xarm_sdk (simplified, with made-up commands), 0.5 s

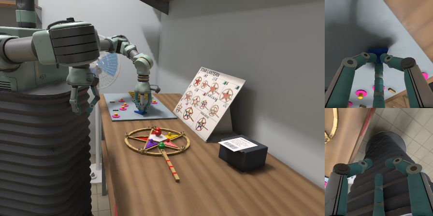R 267 -61 149, 0 0 -100, -89 -46 0, 31, tips 0 -24 147, 20 12 146, -21 12 146. L 369 382 39, 0 0 -100, 21 -98 0, 8, tips 0 12 146, 11 -7 146, -10 -6 145. Base. Camera 698 -838 418, -17 94 -28, 98 19 6
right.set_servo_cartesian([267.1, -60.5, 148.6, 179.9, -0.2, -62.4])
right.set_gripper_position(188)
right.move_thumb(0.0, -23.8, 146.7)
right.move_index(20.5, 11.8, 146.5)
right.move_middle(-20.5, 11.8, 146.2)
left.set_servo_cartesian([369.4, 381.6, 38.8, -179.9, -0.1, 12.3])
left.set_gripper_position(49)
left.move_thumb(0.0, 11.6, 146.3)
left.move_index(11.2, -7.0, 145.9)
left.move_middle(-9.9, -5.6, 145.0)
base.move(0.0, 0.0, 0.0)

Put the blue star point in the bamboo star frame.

right.set_servo_cartesian([267.1, -60.6, 148.6, 180.0, -0.1, -62.4])
right.move_index(20.0, 12.1, 146.4)
right.move_middle(-20.1, 11.9, 146.2)
left.set_servo_cartesian([372.0, 374.5, 67.4, -180.0, 0.0, 12.5])
left.set_gripper_position(0)
left.move_thumb(0.0, 4.3, 143.3)
left.move_index(3.4, -1.6, 141.6)
left.move_middle(-4.5, -2.5, 142.4)
base.move(-0.1, 0.2, 0.0)
